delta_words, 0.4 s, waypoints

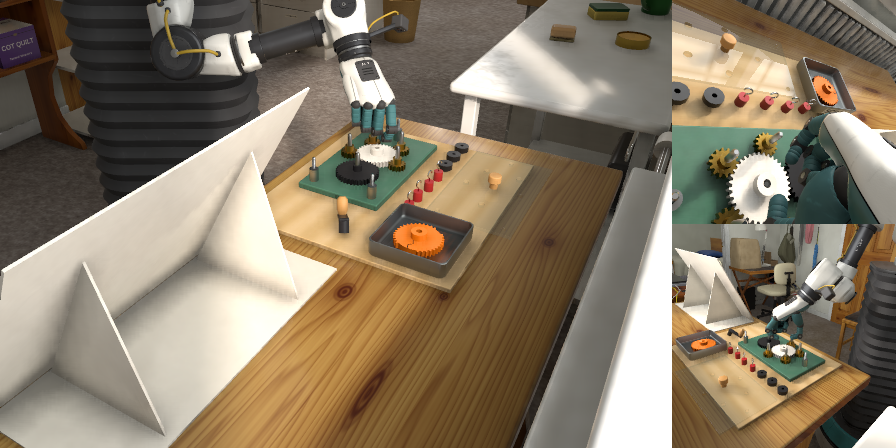R 73 489 1006, 0 100 0, 40 0 -92, 18, tips 17 23 107, 18 70 108, 6 43 70, -10 41 61, -22 39 55. Base. Camera 550, 0 56 83, 100 -1 0

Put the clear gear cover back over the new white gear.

R up 27 near 1 tipaway 0 open 1t500500500i500500500m500500503r500499505l501500503 B500500500
